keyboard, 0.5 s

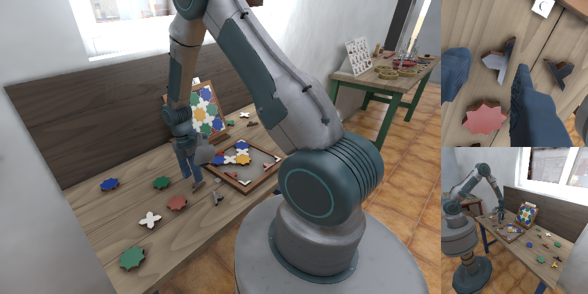R -105 554 643, 19 97 -15, 76 -24 -61, 46. Base. Camera 611, -2 55 83, 100 4 0

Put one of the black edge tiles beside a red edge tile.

> d2
